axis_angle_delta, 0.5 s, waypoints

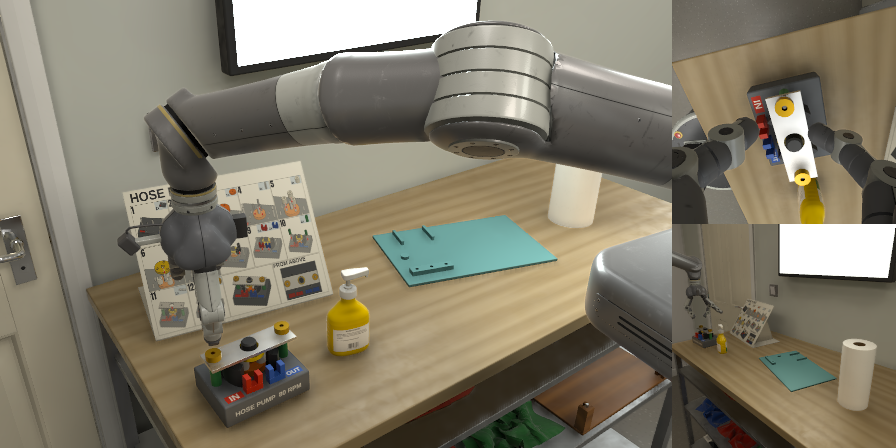R 454 558 999, 1 1 -100, 99 -13 0, 44, tips 0 -35 176, 30 120 161, 0 32 178, -30 124 158. Base. Camera -308 716 1535, 80 -38 -46, -44 -90 -1

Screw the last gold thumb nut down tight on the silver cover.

position: 0.3 -1.6 7.4; rotation: -0.83 0.55 -0.02 0.3; gripper: 4.5; thumb: 0.0 0.0 0.0; index: 0.0 0.5 -0.5; middle: 0.0 0.1 0.1; ring: 0.0 0.1 -0.2
base: 0.0 0.0 0.0
